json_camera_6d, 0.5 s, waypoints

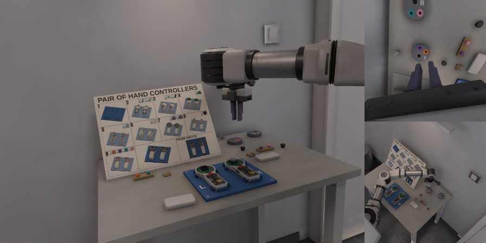R 225 -17 1025, 8 96 26, 71 13 -69, 16. Base. Camera 361, -9 -97 -23
{"arm": {"position": [0.225, -0.017, 1.025], "rotation": [0.701, -0.238, 0.673, 0.710, 0.131, -0.692], "gripper": 0.016}, "base": [0.000, 0.000, 0.000]}

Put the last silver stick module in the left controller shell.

{"arm": {"position": [0.201, -0.023, 1.065], "rotation": [0.987, 0.045, -0.154, -0.160, 0.330, -0.930], "gripper": 0.016}, "base": [0.000, 0.000, 0.000]}
